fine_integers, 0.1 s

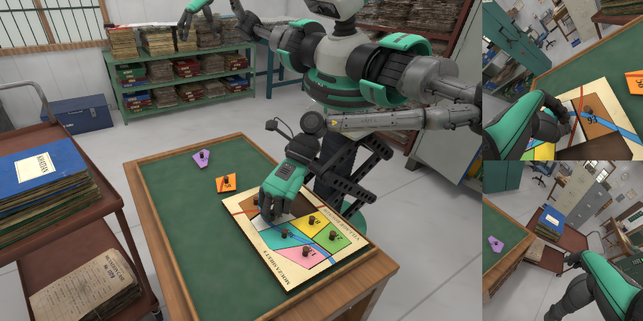R 443 -313 334, 0 0 -100, 100 0 0, 96, tips 15 -12 123, 21 106 124, 4 106 125, -13 107 122, -28 104 102. L 520 292 37, 2 1 -100, -95 -31 -2, 7, tips 15 -35 125, 24 -54 125, 7 -60 126, -10 -41 62, -21 -40 56. Base. Camera 794 653 489, -39 -73 -56, -88 47 -1
44294,-31281,33414,-22209,-22211,8,9600,1497,-1203,12307,2110,10564,12424,396,10632,12533,-1253,10667,12163,-2813,10435,10223,51959,29185,3676,-25314,18299,-228,696,1527,-3522,12490,2394,-5445,12493,651,-5991,12626,-953,-4060,6166,-2145,-3999,5608,0,0,0

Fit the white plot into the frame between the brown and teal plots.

44295,-31272,33430,-22211,-22212,6,9600,1492,-1200,12307,2112,10562,12425,393,10631,12533,-1256,10666,12164,-2815,10434,10224,52049,28754,5421,-25073,18630,-235,1521,1521,-2911,12444,2393,-6143,12493,651,-6486,12575,-954,-4062,6254,-2124,-4002,5610,1,-19,-5
